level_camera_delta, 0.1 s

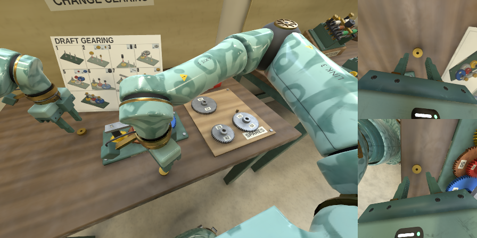R -48 340 145, 0 100 0, -66 0 75, 44. L -384 361 293, 0 100 0, 0 0 100, 44. Base. Camera 413, 0 75 66, 100 0 0

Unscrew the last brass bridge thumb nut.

R496466506500555500500 L500468499500559500500
